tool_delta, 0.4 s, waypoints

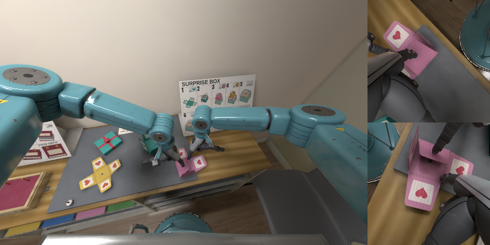R 109 529 250, 64 76 -12, -75 65 7, 96, tips 17 -31 114, 27 142 99, 5 41 64. L -94 505 194, -59 79 -13, -78 -61 -17, 96, tips 17 31 114, 28 -143 97, 6 -40 64. Base. Head 0 50. Camera 592, 0 77 64, 100 0 0

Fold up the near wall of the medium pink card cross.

R500502503503500500499t500499500i500502498m500500500 L498477513500500500499t500500500i497501502m500500501 B500500500
